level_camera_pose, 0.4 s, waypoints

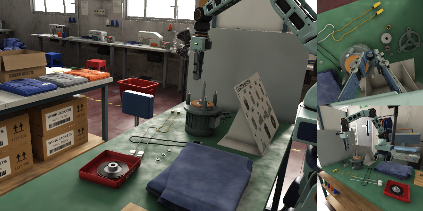R 203 266 1346, -1 100 0, 52 0 85, 23. Base. Camera 520, 1 31 95, 100 -5 0
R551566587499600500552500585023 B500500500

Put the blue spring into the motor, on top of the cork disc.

R555556566500600500552500585000
